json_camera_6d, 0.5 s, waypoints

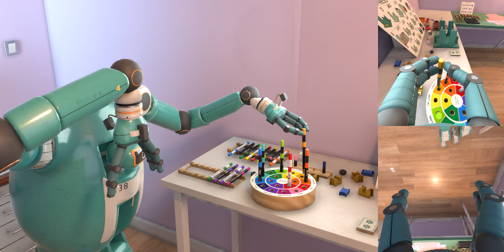R -122 117 987, 4 94 33, 60 -29 75, 126, tips 0 -75 146, 12 74 147, -12 74 147. L 392 19 1514, 72 56 -41, -63 28 -72, 6, tips 0 12 146, 12 -11 147, -12 -11 146. Base. Camera 764, -5 -94 -33
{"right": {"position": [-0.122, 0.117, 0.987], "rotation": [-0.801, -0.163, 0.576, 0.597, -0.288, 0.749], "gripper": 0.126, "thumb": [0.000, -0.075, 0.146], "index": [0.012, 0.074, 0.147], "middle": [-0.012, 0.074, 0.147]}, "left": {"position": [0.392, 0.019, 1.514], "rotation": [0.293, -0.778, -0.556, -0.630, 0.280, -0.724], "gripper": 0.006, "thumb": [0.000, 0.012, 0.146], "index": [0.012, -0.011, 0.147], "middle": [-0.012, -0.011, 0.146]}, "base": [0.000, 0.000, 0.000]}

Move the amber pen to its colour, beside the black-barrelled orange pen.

{"right": {"position": [-0.122, 0.116, 0.987], "rotation": [-0.802, -0.163, 0.575, 0.596, -0.286, 0.750], "gripper": 0.126, "thumb": [0.000, -0.075, 0.146], "index": [0.012, 0.074, 0.147], "middle": [-0.012, 0.074, 0.147]}, "left": {"position": [0.392, 0.032, 1.519], "rotation": [0.330, -0.761, -0.558, -0.631, 0.262, -0.730], "gripper": 0.000, "thumb": [0.000, 0.006, 0.143], "index": [0.012, -0.007, 0.146], "middle": [-0.012, -0.008, 0.145]}, "base": [0.000, 0.000, 0.000]}
